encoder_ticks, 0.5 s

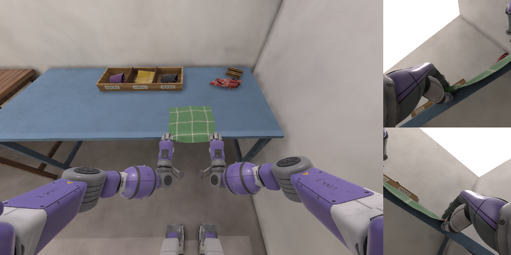R joints 55 21 -116 65 -59 -90 142, 485 -111 4, 88 -1 -48, 48 0 88, 8, tips 15 34 125, 21 57 126, 4 58 126, -12 58 122. L joints 49 23 -104 65 -69 -84 140, 483 110 5, 88 0 -48, -48 1 -88, 4, tips 15 -38 125, 21 -56 126, 4 -57 126, -13 -53 122. Torso joints 497. Base. Head 0 54. Camera 121 0 601, 59 0 -81, 0 -100 0
2674,2288,729,2788,1376,1022,3664,8,15,34,125,21,57,126,4,58,126,-12,58,122,2607,2314,863,2792,1264,1087,3636,4,15,-38,125,21,-56,126,4,-57,126,-13,-53,122,497,0,0,2048,2048,2662

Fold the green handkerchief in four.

2681,2306,731,2829,1383,1024,3648,0,15,46,125,21,47,125,4,47,126,-12,49,122,2611,2337,866,2842,1277,1096,3608,0,15,-48,124,21,-46,124,4,-48,126,-13,-47,122,497,0,0,2048,2047,2662
